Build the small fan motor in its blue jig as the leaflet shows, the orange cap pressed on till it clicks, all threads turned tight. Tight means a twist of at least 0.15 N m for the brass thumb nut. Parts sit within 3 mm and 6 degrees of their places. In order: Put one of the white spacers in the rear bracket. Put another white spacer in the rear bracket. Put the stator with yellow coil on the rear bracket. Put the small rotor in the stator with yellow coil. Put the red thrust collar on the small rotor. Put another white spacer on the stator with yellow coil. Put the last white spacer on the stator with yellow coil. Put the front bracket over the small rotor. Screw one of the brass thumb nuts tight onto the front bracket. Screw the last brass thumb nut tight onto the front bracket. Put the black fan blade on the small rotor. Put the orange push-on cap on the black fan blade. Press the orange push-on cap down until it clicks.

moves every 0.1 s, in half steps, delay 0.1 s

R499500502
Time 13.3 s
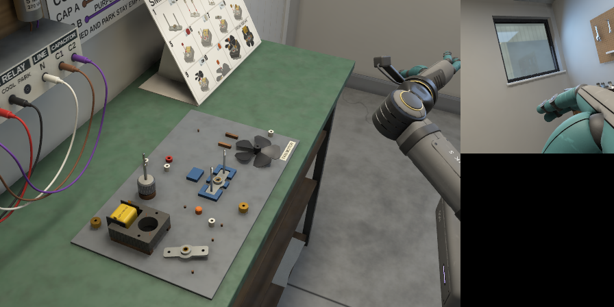C539 R597615460504535594593464509081t513490603i518589604m503590605e618637356

B505502500
B517506500
B532511500
B543515500
B546517500
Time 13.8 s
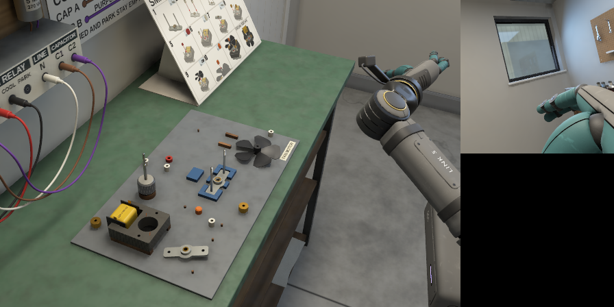C539 R587615460504534594593465509081t513490603i518589604m503590605e610637355

B541515499
B529511499
B514505500
hold
hold
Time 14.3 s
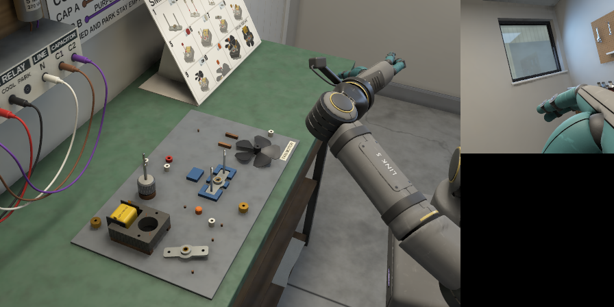C539 R570615458504534594593464509081t513490603i518589604m503590605e592637354

hold
hold
hold
hold
R501484502
R499466502
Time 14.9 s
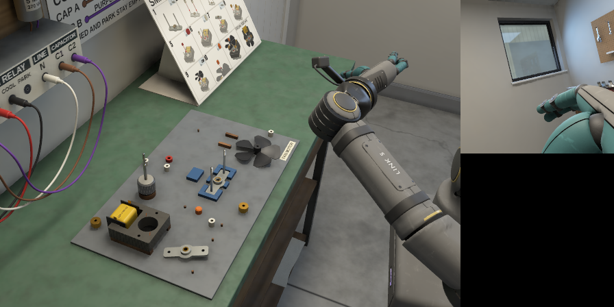C539 R571615458504534594593464509081t513490603i518589604m503590605e592637354

R499442502
R499424504
R501408504
R501398504
R499402502
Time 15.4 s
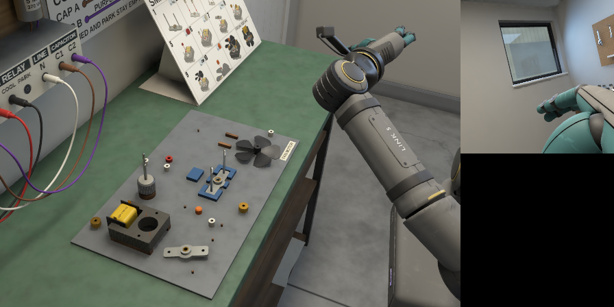C539 R571599458504535594593465509081t513490603i518589604m503590605e589631356

R499414502
R499434502e493462514
R501452502
R501472504
hold
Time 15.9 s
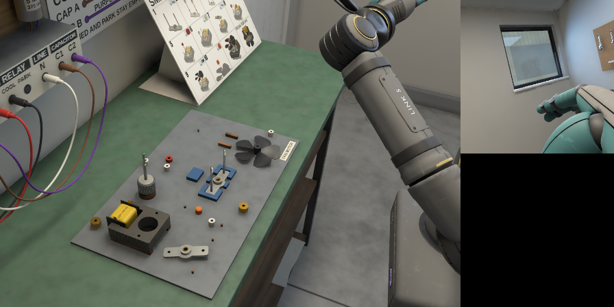C539 R571584458504535594593465509081t513490603i518589604m503590605e586622359

hold
R499500502
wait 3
R499500504
R497500505
hold
hold
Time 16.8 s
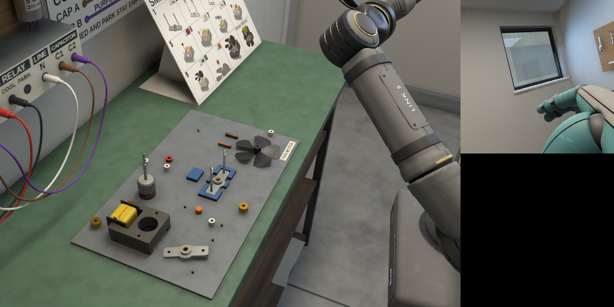C539 R571582459504534594593464509081t513490603i518589604m503590605e586621360

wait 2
Ri499500500m500494500
Ri497500500m500472495
Ri496500500m501453477
Ri496500500m502456463
Rm503475466
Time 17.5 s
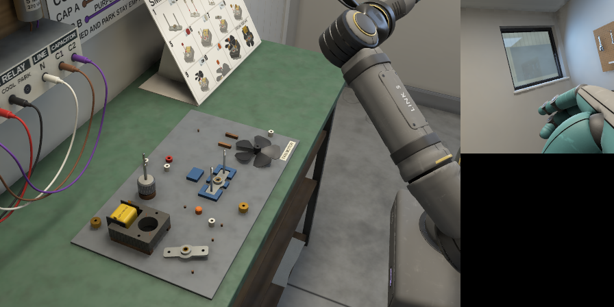C539 R571582459504534594593464509068t513490603i515589604m502552593e586621360

hold
Rm500498493
Rm500499495
hold
R496502507500498500500
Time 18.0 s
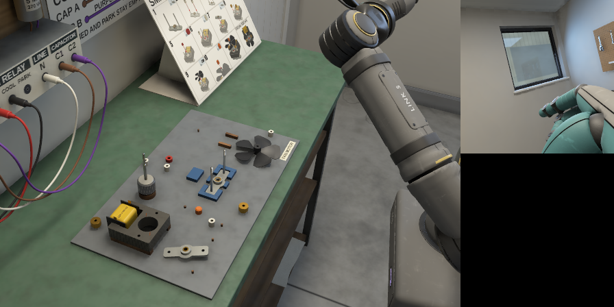C539 R571582459504534594593464509060t513489603i513588604m505536565e586621360

R483508515498494499500m500500499
R464516528498486499500
R441526543495478497500e484496510
R420538557495470497500e476496517
R398552569491462498500e474494519
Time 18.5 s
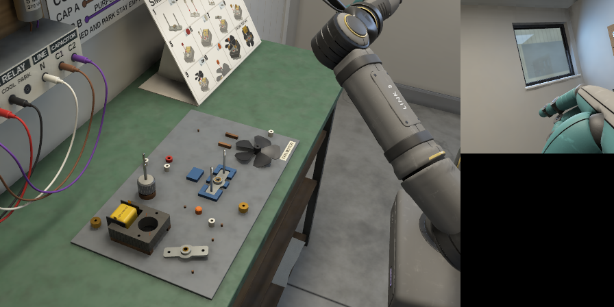C539 R563586464496536593591464518060t513489603i513588604m505536562e585620361

R380568576490454503500e473492522
R364584578488446508500e470488527
R350598575487442512500e470486529
R340610568485438521500e468484536
R336618559483434529500e467482540
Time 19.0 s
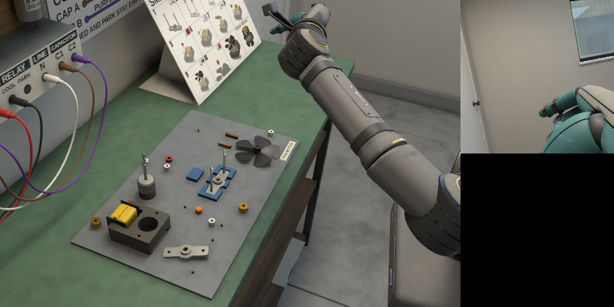C539 R533603480461542582579470553060t513489603i513588604m505536562e578618367

R336618546480434543500e464484545
R345612531482436555500e465482549
R359598521481444567500e468480552
R379578514482452579500
R408554512485464589500e472474559
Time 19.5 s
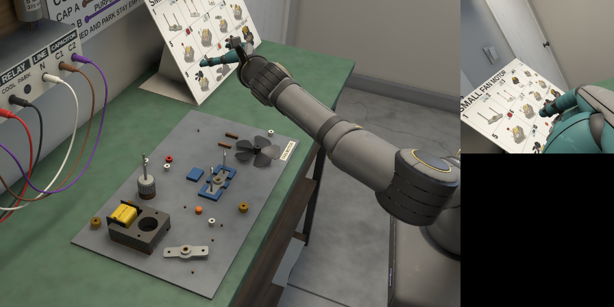C539 R497628488416526548551504586060t513489603i513588604m505536562e569616377

R442530514487478599500e475472563
R480512520492494602500e478472566
R518508528497512598500e482470571
R539518531505532571500e484472579
R540534526507546527500e488474578
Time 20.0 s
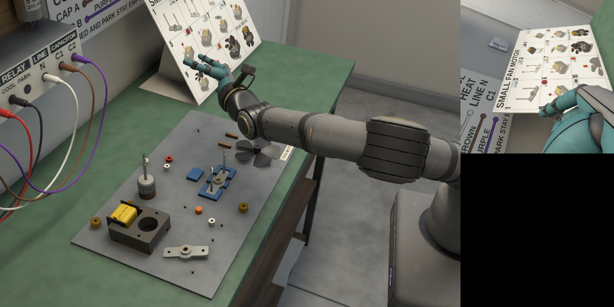C539 R489632492417462540526537589060t513489603i513588604m505536562e564611391

R528544519506550484500e493478572
R516544512499546459500e499478565
R510540508492542448500e502480560
R509532504485538446500e506480554
R511528501477536444500e510480551
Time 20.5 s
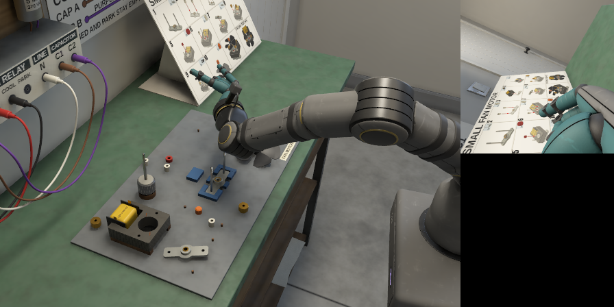C539 R495641496431473567562527574060t513489603i513588604m505536562e562606407

R512522497473532445500e511480549
R512518492467526447500e514480544
R513512488466520449500e515480540
R513508486462514452500e516482535
R510506483461508457500e515484531
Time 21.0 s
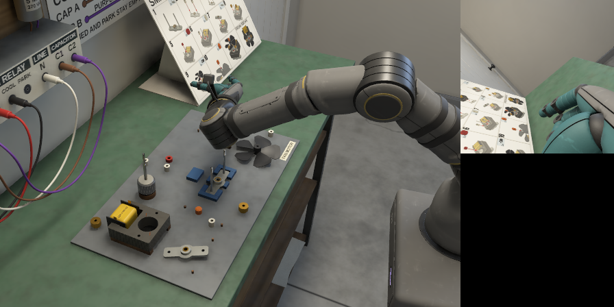C539 R498647495444513582583513554060t513489603i513588604m505536562e565601418

R509502481462504460500e516484527
R507500480466502466500e514486523
R507498481469500471500e512490520
R506498484473498476500e510492516
R505496486476496482500
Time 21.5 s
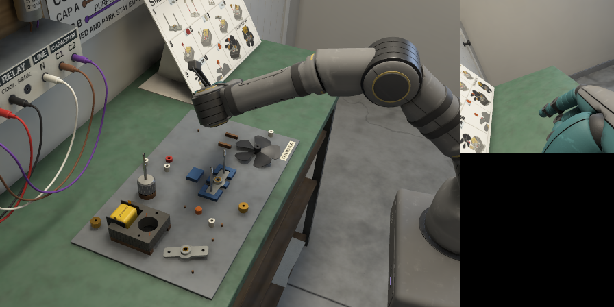C539 R500649491457550575587502548060t513489603i513588604m505536562e568598424

R503494489484496488500
R500496494490498492500
hold
R500500500498500499500
hold
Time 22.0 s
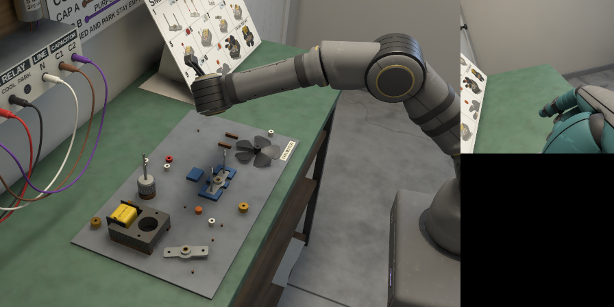C539 R501649488461563567587500550060t513489603i513588604m505536562e569597425

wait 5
R502498501
hold
hold
hold
R494504487500496500500t500502501i500498501
R488510470500492500500t500507501i500492501
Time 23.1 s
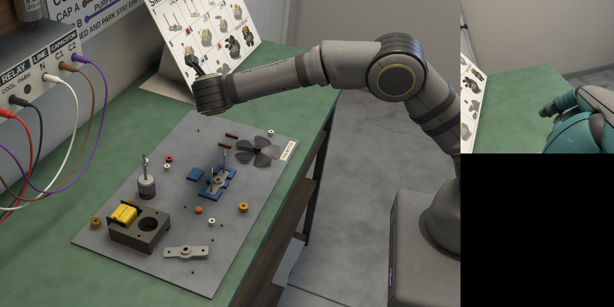C539 R501649488461563567586500550060t513489603i513588604m505536562e570597425

R480518447500488500500t500512501i500488501
R475522432500486500500t500512501i500488500
R469528417500482500500i500489500
R465530408500480500500t500506499i500489500
R464532404500478500500t500503498i500488500
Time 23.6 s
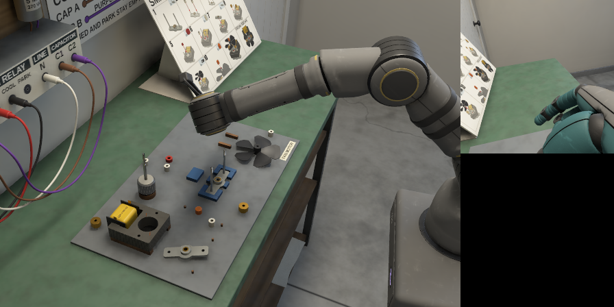C539 R496653476455563563582500558039t513503606i513573605m505536562e569597421

R464532404500478500500t500507499i500489500
R464534404500478500500t500510500i500494500
R465532408498478501500t500511500i500497500
R468528420498480501500t500504500i500498499
R474522434498484501500t500506499i501490498m500500499
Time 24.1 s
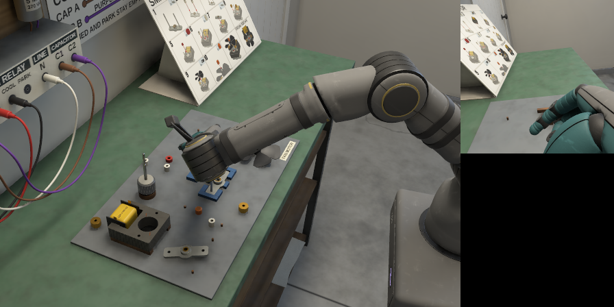C539 R487660454445563555571500571022t513513605i513560606m505536562e566600414

R482514455500490500500t500501500i500499500m500501500
R488510472500494500500t500504500
R494504487500496500500t500508499i500496499
R498502494t501517496i502485495m500500497
Rt500501500i500502500m500499500
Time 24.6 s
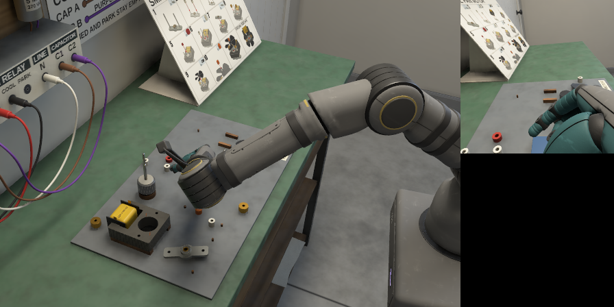C539 R483664444441563550565500576015t513519604i513556605m505537562e564602411

Ri499508502
Rt499492502m500500502
R499500504t499497501i499504501
R495510514
R489524528
